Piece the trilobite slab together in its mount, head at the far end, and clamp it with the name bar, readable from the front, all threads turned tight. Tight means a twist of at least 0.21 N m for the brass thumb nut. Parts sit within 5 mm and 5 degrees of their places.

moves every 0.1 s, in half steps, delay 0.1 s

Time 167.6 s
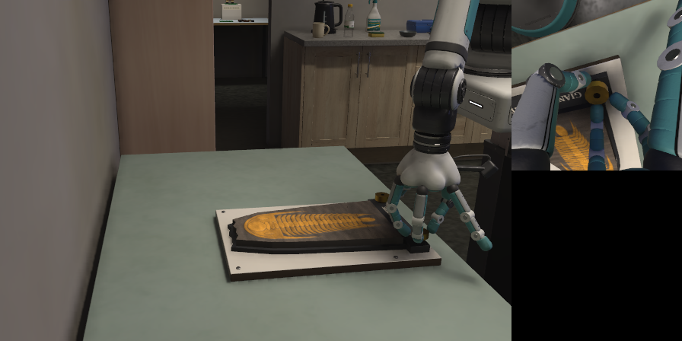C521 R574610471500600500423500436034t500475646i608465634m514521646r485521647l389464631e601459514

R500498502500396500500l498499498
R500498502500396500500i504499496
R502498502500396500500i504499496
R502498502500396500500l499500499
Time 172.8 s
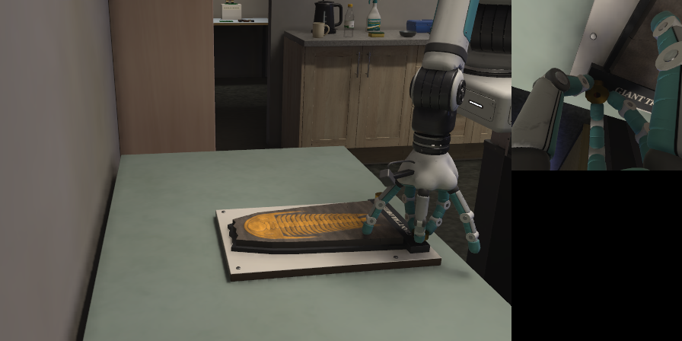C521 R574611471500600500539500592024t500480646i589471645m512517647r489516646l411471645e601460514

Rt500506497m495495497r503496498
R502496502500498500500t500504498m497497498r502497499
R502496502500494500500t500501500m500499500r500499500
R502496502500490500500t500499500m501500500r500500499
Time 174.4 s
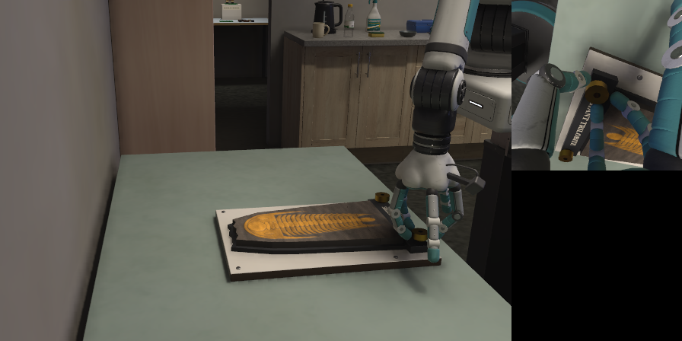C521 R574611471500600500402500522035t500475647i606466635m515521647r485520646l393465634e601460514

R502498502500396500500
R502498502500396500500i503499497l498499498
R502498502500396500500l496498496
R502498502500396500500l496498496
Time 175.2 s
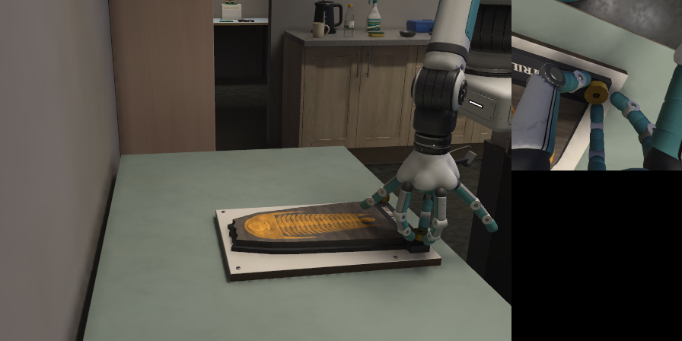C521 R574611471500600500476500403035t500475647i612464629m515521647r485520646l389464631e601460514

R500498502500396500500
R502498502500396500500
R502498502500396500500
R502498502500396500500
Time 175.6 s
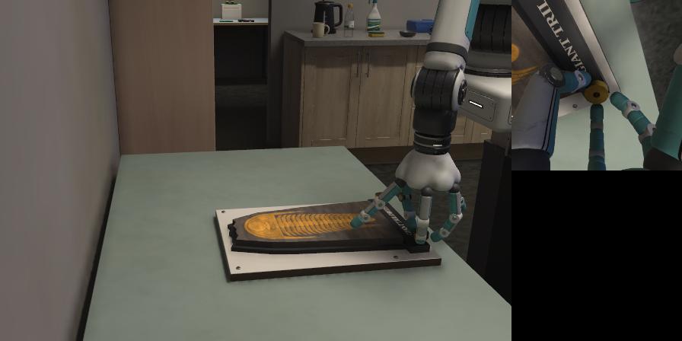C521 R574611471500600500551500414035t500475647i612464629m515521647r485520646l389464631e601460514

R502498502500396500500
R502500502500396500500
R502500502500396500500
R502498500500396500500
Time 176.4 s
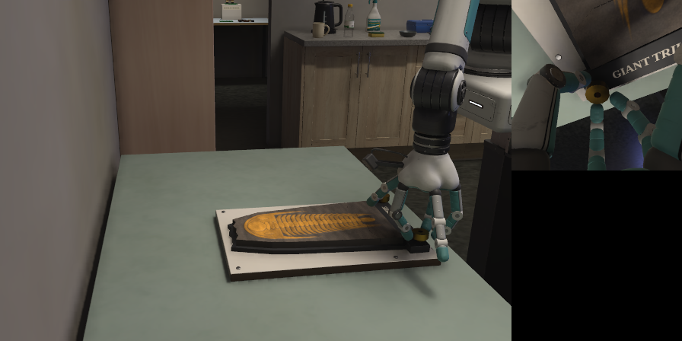C521 R574611471500600500587500549031t500477647i612464629m514519647r486519646l389464631e601460514

R502498502500460500500m496495499r503496500
R502498502500498500500t500500499m499499499r503496500
R502498502500520500500t500504498m499497498r502498498
R502498500500542500500t500508496i499500501m497495497r503497497l500501500
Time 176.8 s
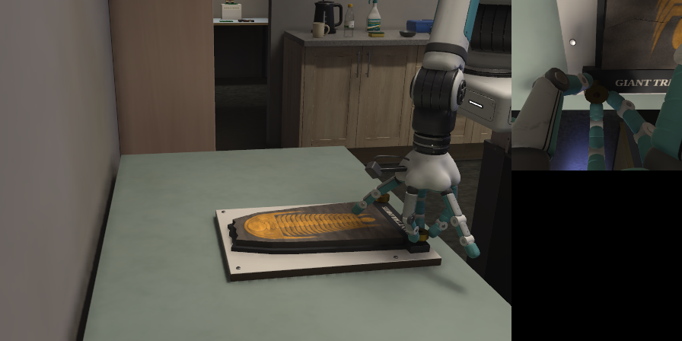C521 R574611471500600500573500568026t500478647i612464629m512517647r488517648l389464631e601460514

R502498502500572500500t500509496i496501504m496494497r503496497l504501503
R502498502500596500500i494502505m495495497l506502505
R502498502500604502500t500508496i494502505m494494496r502495497l506502505
R502498502500604502500t500509496i494502505m493494496r503494497l504501503
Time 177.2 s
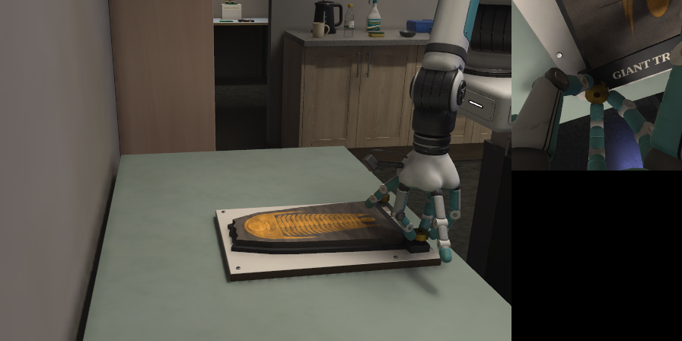C521 R574611471500600500598500518024t500480646i608465633m513516647r488516646l396466637e601460514

R502498502500604500500i494502505
R502498502500604500500i494502504l502501501
R502498502500604500500i494502504r504495497
R502498502500604500500i494502504
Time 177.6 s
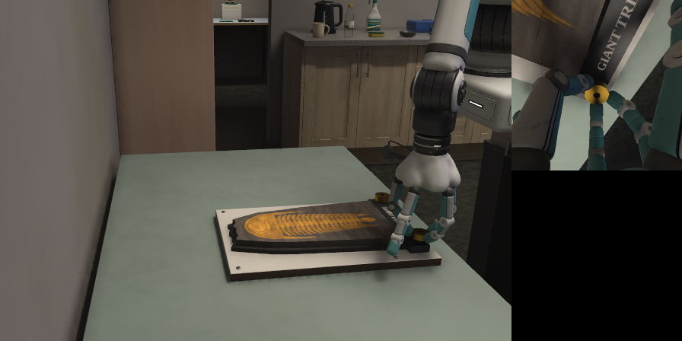C521 R574611471500600500583500445024t500480647i601467638m512516647r488516646l402468641e601460514

R502498502500604500500i493502504
R502498502500604500500i493502504
R502498502500604500500i493502504
R502498502500604500500
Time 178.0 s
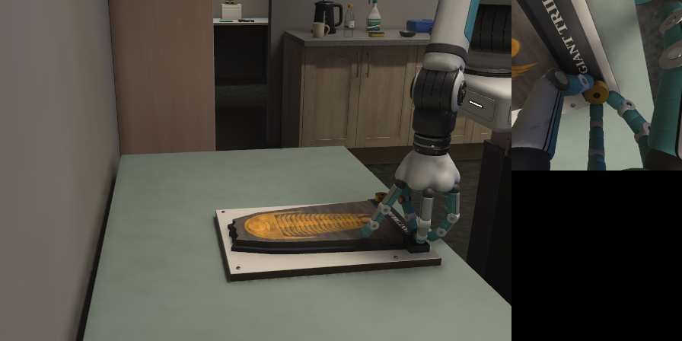C521 R573611471500600500521500402024t500480647i594469642m512516647r488516646l405469643e601460514

R503498503500604500500i496502502
R503498503500604500500
R502498502500604500500
R502498502500604500500
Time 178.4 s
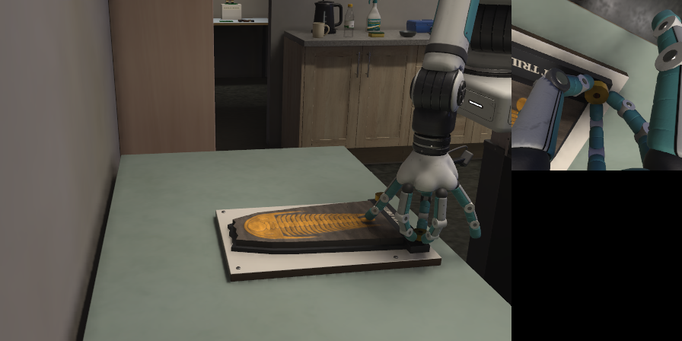C521 R574611471500600500447501415024t500481646i589471645m511516647r488516646l405469643e601460514

R502498500500604502500
R502498500500604502500
R502496502500604500500
R502498502498604500500
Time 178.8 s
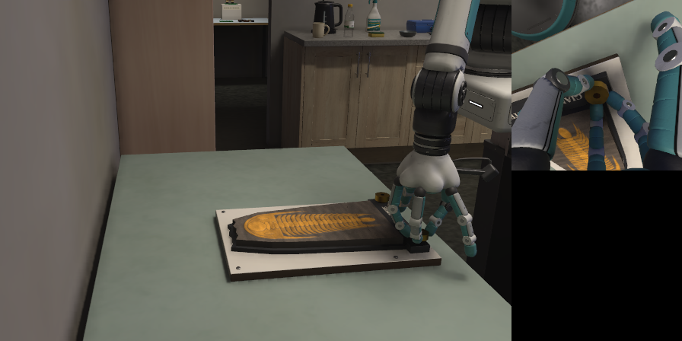C521 R574611471500600501403500476024t500481646i589471645m511516647r488516646l405469643e601460514

R502498502500606500500
R502496502500608500500
R502498500500608500500
R502498502500606500500
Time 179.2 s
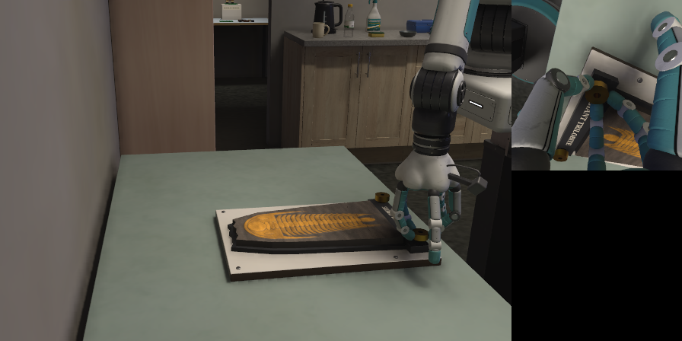C521 R574611471500600500415500552024t500481646i589471645m512516647r488517646l405469643e601460514

R502498502500604500500
R502498502500604502500
R502498502500604502500
R502498502500604500500m493493496r505495497
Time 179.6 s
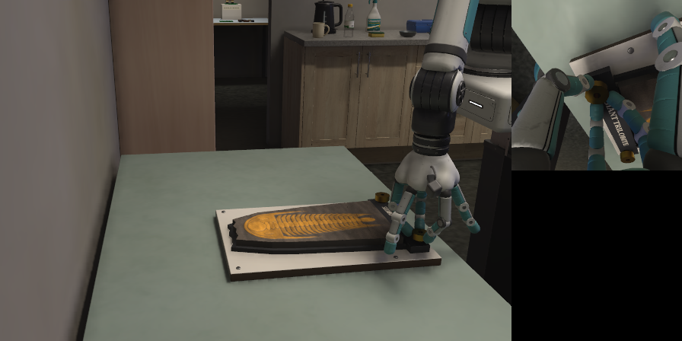C521 R574611471500600500476500597024t500481646i589471645m512516647r488516646l405469643e601460514

R502498502500604500500
R502498502500578500500
R502496502500536500500
hold
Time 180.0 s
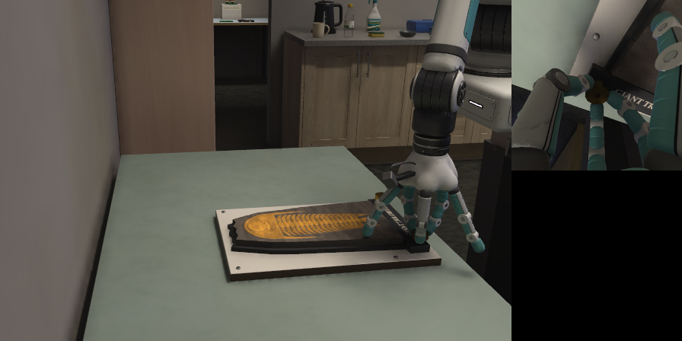C521 R574611471500600500538500592024t500481647i589471645m512516647r488517646l405469643e601460514

hold
R502498502500496500500t500506497m495495497r503496498l497499498
R502496502500492500500t500502499m498499499r501499499l499500499
R502494502500484500500t500499500m500501500r500501500l499500500
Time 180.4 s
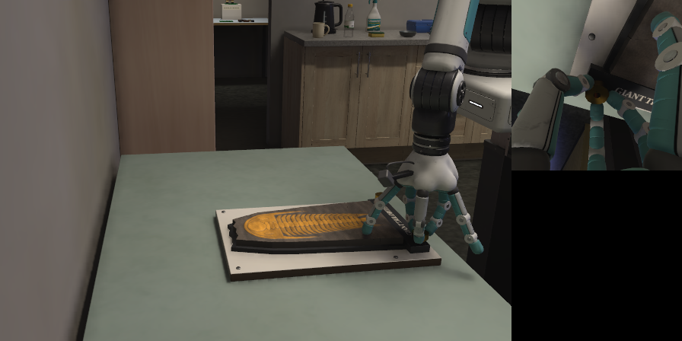C521 R574611471500600500537499593024t500480647i589471645m512516647r488517646l405469643e601460514

R502494502498472500500m501501500r500501500
R502496502498442500500t500499500r500501500l498499499
R502498502500412502500m501500500r500501500
R502498502500398502500t500497499i504499498m503503499r498503499l497499498
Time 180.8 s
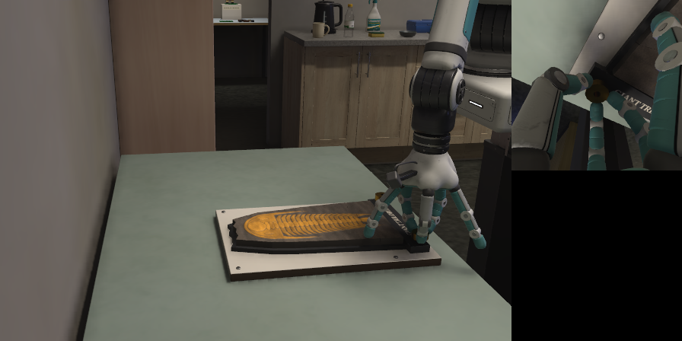C521 R574611471500600500506500600028t500478647i589471645m513518647r487518647l404469643e601459514

R502498500500396500500t500496499m504504499r498503500
R502498502500396500500i505498498r499502500l496499497
R502498502500396500500t500499500i511496494m501501500l490497493
R502498502500396500500i513495492l492497494
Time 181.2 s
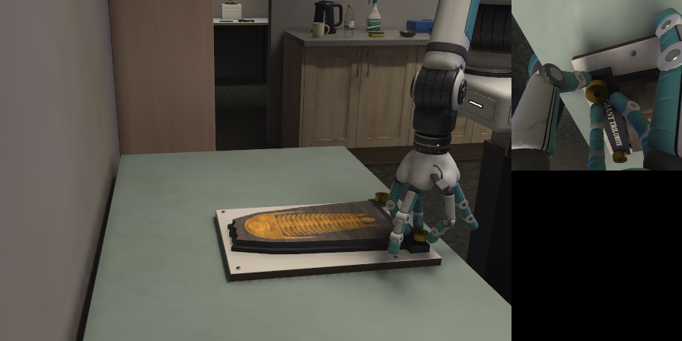C521 R574611471500600500434500575036t500474646i594470643m516521646r486520646l404469643e601459514

R500498502500396500500i513496491m499499500r499500500l487496490
R502500502500396500500i511496492l493497494
R502500502500396500500i508497493l493497494
R502498502500396500500l494498495
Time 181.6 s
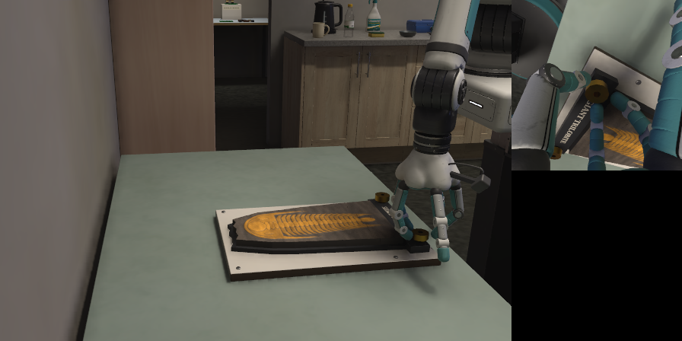C521 R574611471500600500400500508035t500475646i609465633m515521647r485520646l392465634e601460514

R500498502500396500500i503499497
R502498502500396500500
R502498500500396500500
R502498500500396500500
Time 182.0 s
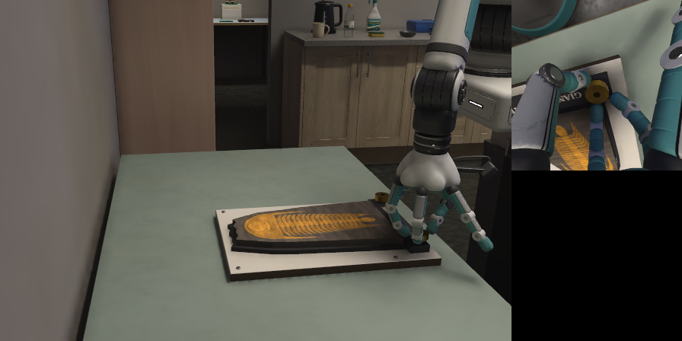C521 R574611471500600500423500436035t500475646i611464631m515521646r485520646l388464630e601460514

R502498502500396500500
R502498502500396500500
R500498502500396500500
R500498502500396500500
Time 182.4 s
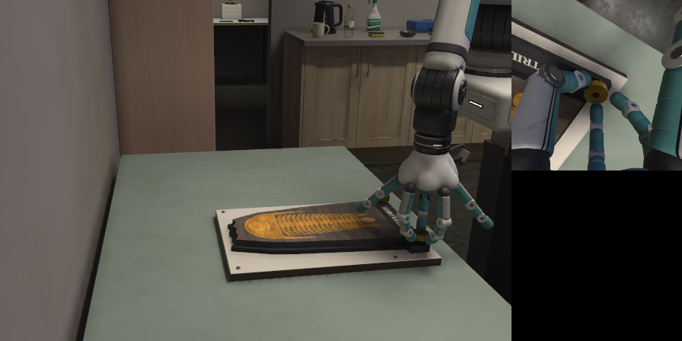C521 R574611471500600500490500400035t500475646i611464631m515521646r485520646l388464631e601460514

R502498502500396500500
R502498502500396500500
R502498502500396500500
R502498502500396500500
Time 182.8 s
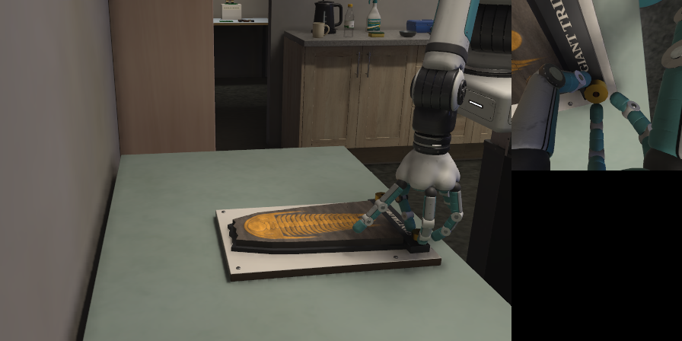C521 R574611471500600500563500422035t500475646i611464631m515521646r485520646l388464631e601460514

R502500502500396500500
R502500502500396500500
R502498502500396500500
R502498502498396500500
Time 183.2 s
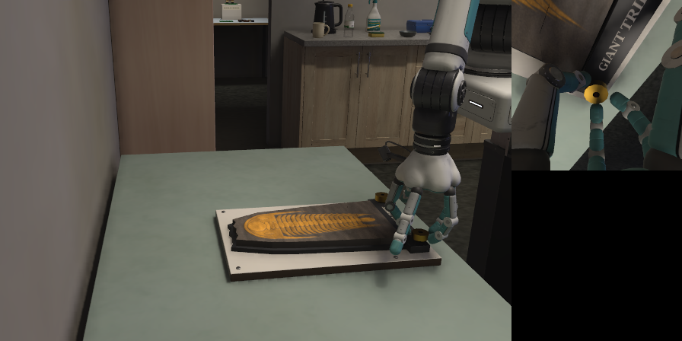C521 R574611471500600500599500488035t500475646i611464631m515521646r485520646l388464631e601460514

R502498502498396500500t500503500m498498500r502498500
R500498502500396500500t500504500m497496500r503497500
R500498502500408502500t500505500r503497500
R502498502500448500500t500505500m497496500r503496500
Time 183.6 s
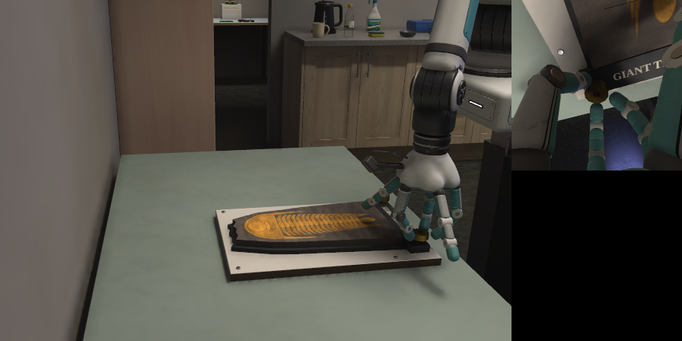C521 R573611471500600500580500560029t500478646i611464631m513518647r487519646l388464631e601460514

R502498502500488500500t500499500m499498500r503496500
R502498502500514500500t500499500m500500499r503496500
R502498502498534500500t500504499i501500499m499497499r501499499
R502498500498564500500t500509497i500501500m497496498r502497498l501500500
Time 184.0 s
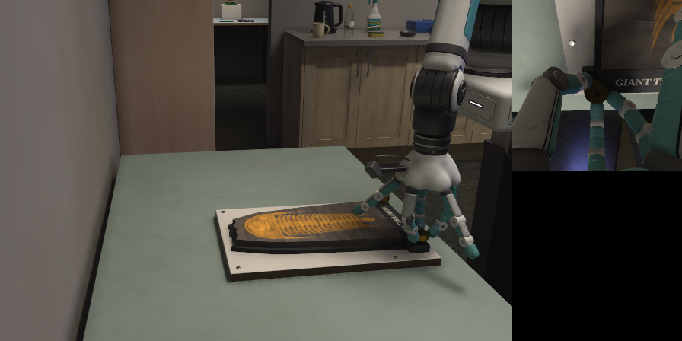C521 R574611471500600500576500565027t500477647i611464631m513517647r489516647l388464631e601460514

R500498502500590500500t500510496i496501503m496495498r501496497l504501504
R502500502502602500500i494502505m496494497r501494497l507502506
R502498502500604500500t500509495i494502505m496494496r502493496l506502505
R502498502500604500500t500510495i496501503m496493496r502492496l506502505
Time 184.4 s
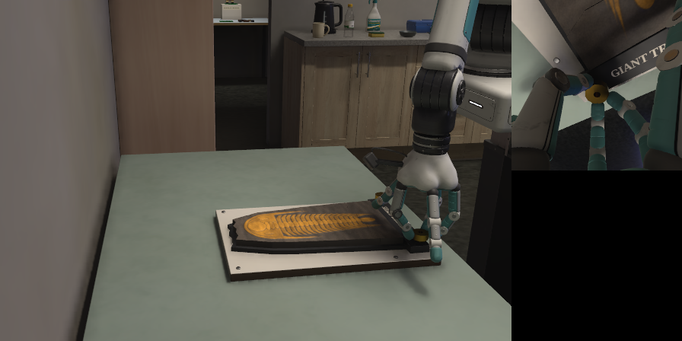C521 R574611471500600500600500505025t500479647i604466637m512517647r489517646l394465635e601460514

R502498502500604500500
R502498502500604500500i498500501l503501502
R502498502500604500500i498501501r502493497l502501502
R502498502500604500500i497501502
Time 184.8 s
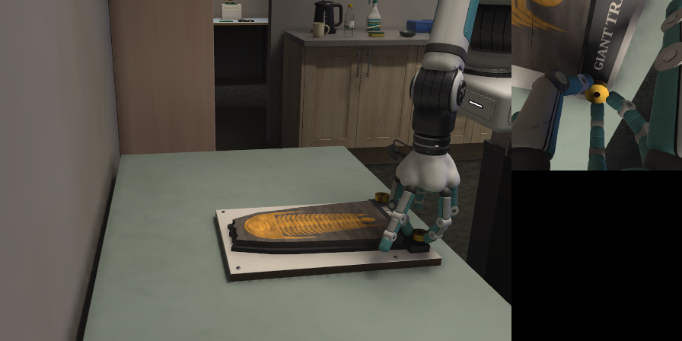C521 R573611471500600500575500434024t500479647i600467640m511516646r489517646l399467639e601460514

R502498502500604500500i496501502l502501501
R503498503500604500500i496501503l501500501
R502498502500604500500
R502498502500604500500
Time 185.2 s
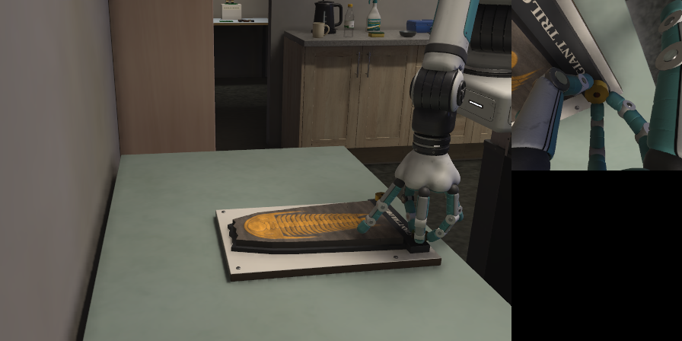C521 R574611471500600500508500400024t500480647i597468642m511517646r489517646l403469642e601460514

R502498502500604500500i502500498m497493497r502492497
R502498502500604500500
R502498502500604500500
R502498500500606500500
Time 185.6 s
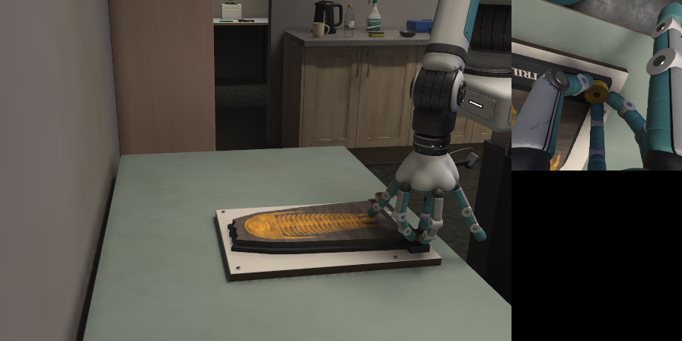C521 R573611471500600500436500423025t500480647i595469643m511517646r489517646l402468641e601460514

R502498500500606500500
R502498502500604500500
R502498502500604500500
R503498503500604500500
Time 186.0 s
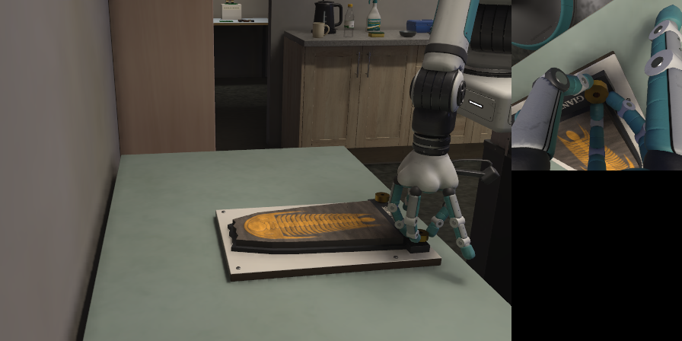C521 R573611471500600500400500490024t500479647i594470644m511517646r488517647l402468641e601460514

R502498502500606500500i505498496m498492496r502492496
R502498502500608502500
R502498500500606502500
R502498500500604500500
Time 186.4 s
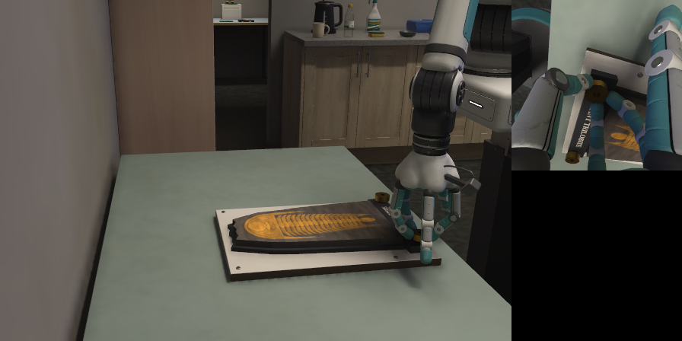C521 R574611471500600500423500564024t500480647i594470644m512516646r489517646l402468641e601460514

R502498502498604500500
R502498502500604500500
R502496500500604500500
R502498500500604500500
